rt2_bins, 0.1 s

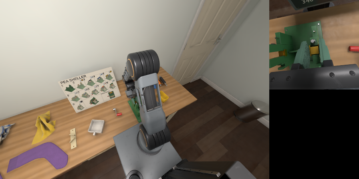R 330 -45 155, -65 1 -76, 2 100 0, 23. Base. Camera 7 131 756, 56 -29 -78, -46 -89 0

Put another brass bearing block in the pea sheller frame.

0 128 128 125 129 134 128 199 128 128 128
